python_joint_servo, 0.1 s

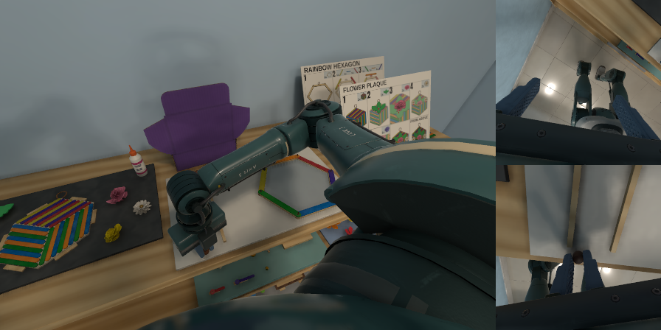R joints 73 43 -96 123 -110 82 -98, 340 -135 35, 0 0 -100, 0 -100 0, 16. L joints -13 127 45 132 -45 85 -121, 275 220 332, 0 0 -100, 0 -100 0, 110. Torso joints 410. Base. Head -41 42. Camera 92 -55 525, 56 -49 -67, -66 -75 0
right.servo_j([1.268, 0.747, -1.676, 2.139, -1.928, 1.436, -1.709])
right.gripper.move(0.016)
left.servo_j([-0.229, 2.210, 0.793, 2.303, -0.793, 1.478, -2.115])
left.gripper.move(0.110)
torso.move(0.410)
base.move(0.000, 0.000, 0.000)
head.move(-0.721, 0.736)

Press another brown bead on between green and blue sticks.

right.servo_j([1.300, 0.809, -1.654, 2.195, -1.887, 1.460, -1.726])
right.gripper.move(0.000)
left.servo_j([-0.228, 2.211, 0.794, 2.303, -0.792, 1.477, -2.113])
